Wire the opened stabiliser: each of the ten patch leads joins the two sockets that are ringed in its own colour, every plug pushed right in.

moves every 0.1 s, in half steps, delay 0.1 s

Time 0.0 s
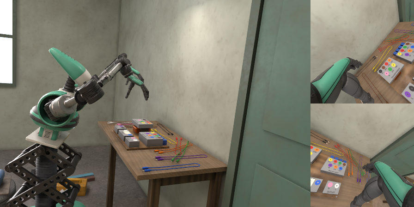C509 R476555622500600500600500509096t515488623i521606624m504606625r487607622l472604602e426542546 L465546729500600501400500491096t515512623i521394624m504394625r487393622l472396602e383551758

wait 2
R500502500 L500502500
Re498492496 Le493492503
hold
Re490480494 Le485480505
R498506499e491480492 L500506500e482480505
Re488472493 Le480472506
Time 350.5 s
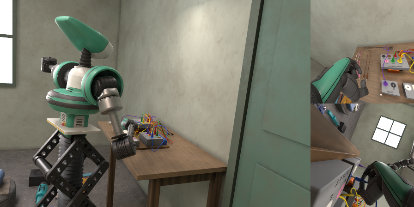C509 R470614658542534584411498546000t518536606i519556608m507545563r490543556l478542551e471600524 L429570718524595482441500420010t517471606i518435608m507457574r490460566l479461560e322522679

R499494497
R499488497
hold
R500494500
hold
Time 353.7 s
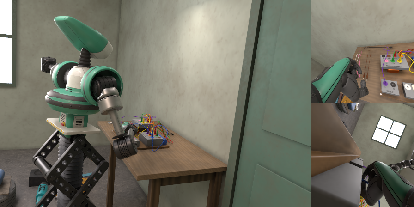C509 R470619658543532585411497546000t513537604i519557608m507545563r490543556l478542551e473599524 L429570717524595482441500420010t517471606i518435608m507457574r490460566l479461560e322522679

R501510498
hold
hold
R500500500500500500500
hold
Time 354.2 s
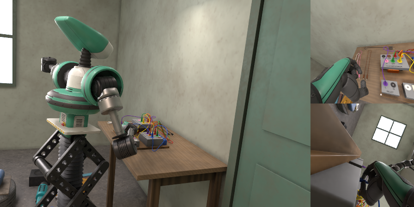C509 R470619658543533584411498546000t514537605i519556608m507545563r490543556l478542551e473600524 L429570717524595482441500420010t517471606i518435608m507457574r490460566l479461560e322522679

hold
hold
R500500500500500500500
hold
hold
hold
R500500500
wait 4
Rt503513493i503486492
Rt500501499i500498499
Rt500499500i500501500
Rt500498500i500501500
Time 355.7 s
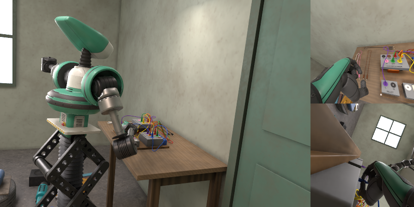C509 R470619658542533584411497546000t515536605i518557608m507545563r490543556l478542551e473599524 L429570717524595482441500420010t517471606i518435608m507457574r490460566l479461560e322522679

Rt500498500i500501500
Rt500497500i500502499
Rt501493500i499508499m500499504r500499502l500499501
Rt502493501m500498507r500497506l501498505
Rt502497501i499504500m500499509r500499504l500499503
Rt502501501r500499506l500499506
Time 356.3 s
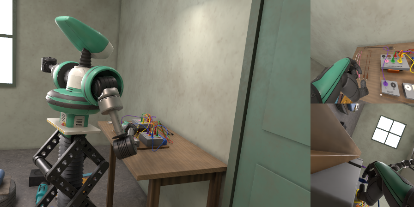C509 R470619658542533584411497546011t515528605i518565607m507544566r490542558l478541553e473599524 L429570718524595482441500420010t517471606i518435608m507457574r490460566l479461560e322522679

R499500494m500501504r500499505l500499504
R494502484498500499500m500500502
R488492474498500496500m500500502
R485466467500502496500r500500501l501500501
R491448469504504490500
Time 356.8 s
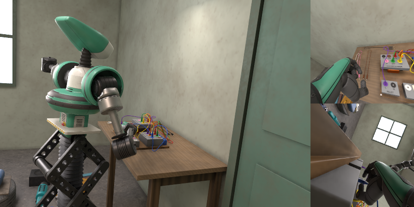C509 R469618655543533584411499546010t517529606i517565608m507543573r490540565l478539558e471599521 L429570718524595482441500420010t517471606i518435608m507457574r490460566l479461560e322522679

R503448473508510479500
R515454476511516467500
R524460473516522456500
R529464469519524448500
R533466466519524444500
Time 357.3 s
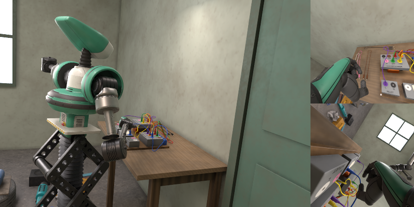C509 R471606648557515581418513555010t517529606i517565608m507543574r490540566l479539559e460600513 L429570718524595482441500420010t517471606i518435608m507457574r490460566l479461560e322522679

R533466466517520442500
R535468468517516440500
R536470469515514439500
R537470467513512438500
R539470465511508438500
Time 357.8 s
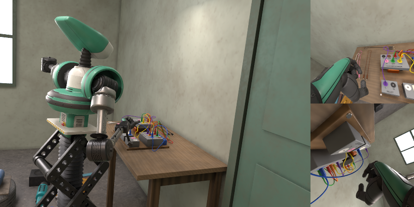C509 R481595639565470569443540572010t517529606i517565608m507543574r490540566l479539559e447598506 L429570718524595482441500420010t517471606i518435608m507457574r490460566l479461560e322522679

R540472464509506437500
R541472465506504438500
R543472466505502437500e532482480
R543472466502502437500e542480479
R544472464500500436500e544476478
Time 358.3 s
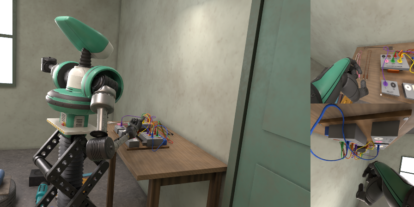C509 R490586629540434563475558577010t517529606i517565608m507543574r490540566l479539559e451594500 L429570718524595482441500420010t517471606i518435608m507457574r490460566l479461560e322522679

R544474464497498437500
R544472464496496436500
R544474464493496436500
R544474464492496438500
R544476464489496439500
